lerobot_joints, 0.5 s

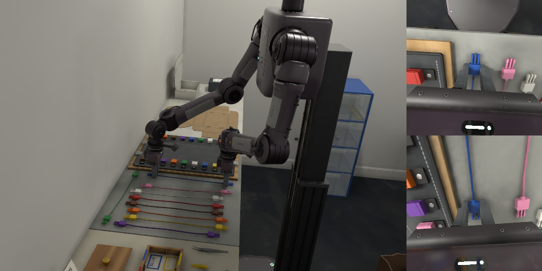R joints 25 0 -22 46 -24 -67 50, 517 -101 12, 0 -1 -100, 12 99 -1, 21. L joints 5 9 -69 81 -27 -73 88, 212 -65 13, 0 0 -100, 12 99 0, 21. Torso joints 935. Base. Camera 333 1305 852, -1 -91 -42, -100 -2 6
{"right_j1.pos": 24.7, "right_j2.pos": 0.2, "right_j3.pos": -22.4, "right_j4.pos": 46.1, "right_j5.pos": -23.6, "right_j6.pos": -67.2, "right_j7.pos": 49.6, "right_grip.pos": 19, "left_j1.pos": 5.2, "left_j2.pos": 8.8, "left_j3.pos": -68.8, "left_j4.pos": 81.0, "left_j5.pos": -27.2, "left_j6.pos": -72.8, "left_j7.pos": 88.2, "left_grip.pos": 19, "t1.pos": 934.8, "forward.pos": 0.0, "left.pos": 0.0, "turn_left.pos": 0.0}

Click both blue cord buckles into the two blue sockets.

{"right_j1.pos": 15.9, "right_j2.pos": -0.4, "right_j3.pos": -11.6, "right_j4.pos": 70.0, "right_j5.pos": -28.8, "right_j6.pos": -84.7, "right_j7.pos": 55.2, "right_grip.pos": 0, "left_j1.pos": -3.1, "left_j2.pos": 8.5, "left_j3.pos": -57.3, "left_j4.pos": 97.0, "left_j5.pos": -38.3, "left_j6.pos": -87.7, "left_j7.pos": 81.1, "left_grip.pos": 0, "t1.pos": 934.7, "forward.pos": -0.1, "left.pos": 0.1, "turn_left.pos": 0.0}
